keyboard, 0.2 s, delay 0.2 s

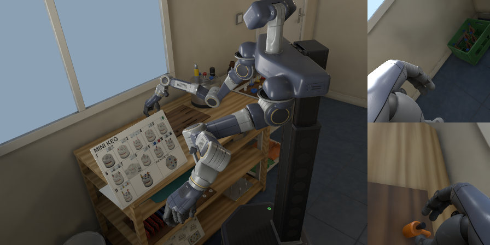R -263 892 1564, 0 100 0, -97 0 -23, 31, tips 15 24 124, 24 71 125, 6 70 125, -10 40 66, -21 39 59. L -66 721 621, 0 100 0, 93 0 37, 45, tips 15 -17 124, 24 -76 126, 7 -77 125, -10 -40 66, -21 -40 60. Base. Camera 979, -4 52 85, 100 8 0

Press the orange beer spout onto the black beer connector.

R> f16 z4 L> x1
